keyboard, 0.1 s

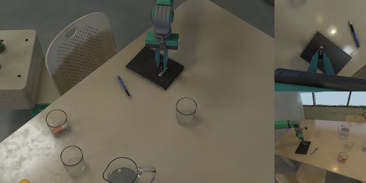R 61 1340 1112, 0 100 -2, -99 1 15, 17. Camera 1396, -3 81 59, 100 3 0

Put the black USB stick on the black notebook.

> f8 x17
